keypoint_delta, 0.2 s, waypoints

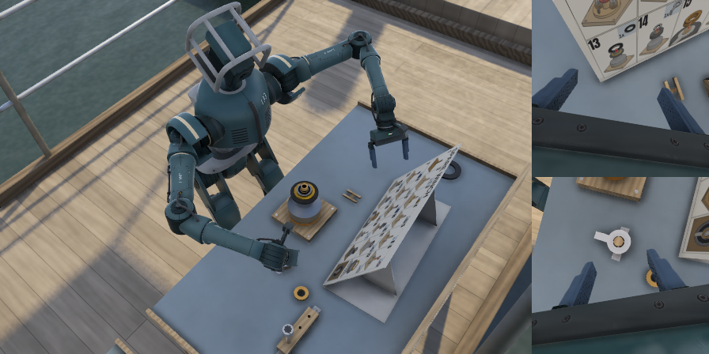R -33 1300 736, 9 87 49, 98 1 -20, 70. L 358 1330 1124, 14 87 -48, -96 0 -28, 110. Base. Camera 1458, -5 78 63, 100 7 0

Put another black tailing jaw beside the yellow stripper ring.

R500500500500499500500499500 L545513514510501494505501509 B500500500
